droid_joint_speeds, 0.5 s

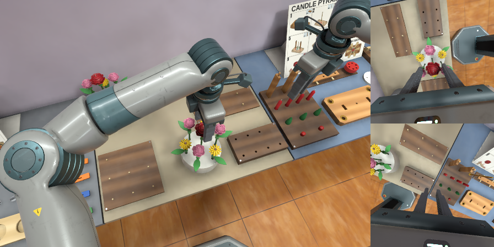R joints 123 51 -110 99 -70 93 26, 591 -344 246, 1 0 -100, 31 -95 0, 26. L joints 106 11 -87 91 105 -95 -10, 573 -35 227, 0 0 -100, -100 1 0, 65. Torso joints 596. Base. Camera 298 90 793, 47 -12 -88, -29 -96 -2

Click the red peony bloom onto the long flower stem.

[0.00, 0.00, 0.00, 0.00, 0.00, 0.00, 0.00, 0.80, -0.01, 0.00, -0.01, 0.01, -0.01, 0.01, 0.01, 0.49, 0.000, 0.000, 0.000, 0.000]
